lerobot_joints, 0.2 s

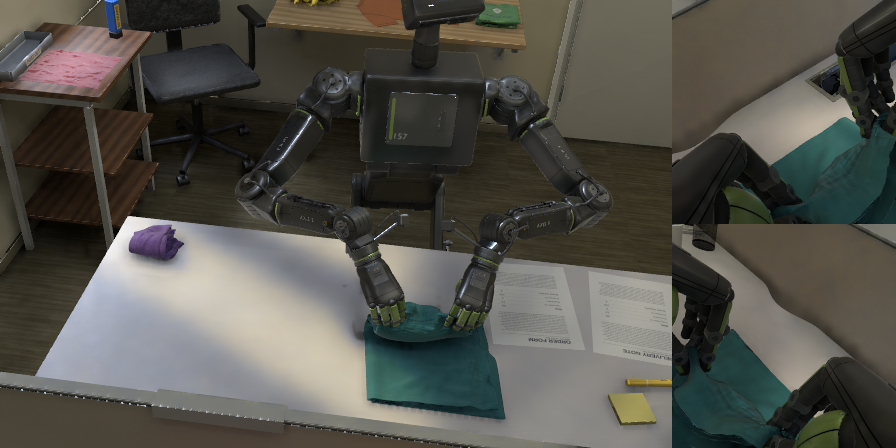R joints 54 33 -56 98 51 -62 37, 548 -59 866, -3 27 -96, 93 36 7, 2, tips 17 35 124, 22 52 126, 4 53 126, -12 46 120, -27 49 109. L joints 58 35 -66 101 43 -62 54, 545 59 854, 1 -26 -97, -97 22 -7, 2, tips 15 -33 125, 21 -51 126, 4 -50 126, -13 -47 122, -27 -49 109. Torso joints 371. Base. Camera 1788 -216 2027, -80 1 -60, -2 100 4
{"right_j1.pos": 54.3, "right_j2.pos": 32.9, "right_j3.pos": -56.0, "right_j4.pos": 97.6, "right_j5.pos": 51.4, "right_j6.pos": -62.3, "right_j7.pos": 36.9, "right_grip.pos": 2, "right_thumb_x.pos": 16.6, "right_thumb_y.pos": 35.4, "right_thumb_z.pos": 124.3, "right_index_x.pos": 21.6, "right_index_y.pos": 52.3, "right_index_z.pos": 126.3, "right_middle_x.pos": 3.7, "right_middle_y.pos": 52.9, "right_middle_z.pos": 125.5, "right_ring_x.pos": -11.6, "right_ring_y.pos": 45.6, "right_ring_z.pos": 120.1, "right_little_x.pos": -27.1, "right_little_y.pos": 49.2, "right_little_z.pos": 109.3, "left_j1.pos": 58.3, "left_j2.pos": 34.7, "left_j3.pos": -65.5, "left_j4.pos": 101.0, "left_j5.pos": 43.2, "left_j6.pos": -61.6, "left_j7.pos": 53.9, "left_grip.pos": 2, "left_thumb_x.pos": 15.2, "left_thumb_y.pos": -33.5, "left_thumb_z.pos": 124.5, "left_index_x.pos": 21.5, "left_index_y.pos": -50.6, "left_index_z.pos": 125.7, "left_middle_x.pos": 4.4, "left_middle_y.pos": -49.7, "left_middle_z.pos": 125.6, "left_ring_x.pos": -12.6, "left_ring_y.pos": -46.7, "left_ring_z.pos": 122.2, "left_little_x.pos": -27.2, "left_little_y.pos": -49.1, "left_little_z.pos": 109.5, "t1.pos": 371.4, "forward.pos": 0.0, "left.pos": 0.0, "turn_left.pos": 0.0}

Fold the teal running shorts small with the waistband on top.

{"right_j1.pos": 54.5, "right_j2.pos": 31.5, "right_j3.pos": -56.5, "right_j4.pos": 94.2, "right_j5.pos": 52.0, "right_j6.pos": -61.7, "right_j7.pos": 35.2, "right_grip.pos": 0, "right_thumb_x.pos": 22.6, "right_thumb_y.pos": 84.6, "right_thumb_z.pos": 93.3, "right_index_x.pos": 17.6, "right_index_y.pos": 20.4, "right_index_z.pos": 108.3, "right_middle_x.pos": 5.1, "right_middle_y.pos": 37.6, "right_middle_z.pos": 117.2, "right_ring_x.pos": -11.1, "right_ring_y.pos": 42.8, "right_ring_z.pos": 118.5, "right_little_x.pos": -27.9, "right_little_y.pos": 49.8, "right_little_z.pos": 109.3, "left_j1.pos": 58.0, "left_j2.pos": 33.6, "left_j3.pos": -65.6, "left_j4.pos": 98.7, "left_j5.pos": 43.0, "left_j6.pos": -61.5, "left_j7.pos": 54.1, "left_grip.pos": 0, "left_thumb_x.pos": 22.8, "left_thumb_y.pos": -83.6, "left_thumb_z.pos": 93.6, "left_index_x.pos": 16.9, "left_index_y.pos": -20.4, "left_index_z.pos": 108.0, "left_middle_x.pos": 4.9, "left_middle_y.pos": -35.1, "left_middle_z.pos": 117.1, "left_ring_x.pos": -12.6, "left_ring_y.pos": -46.5, "left_ring_z.pos": 122.0, "left_little_x.pos": -27.1, "left_little_y.pos": -49.0, "left_little_z.pos": 109.5, "t1.pos": 371.4, "forward.pos": -0.2, "left.pos": 0.0, "turn_left.pos": 0.0}
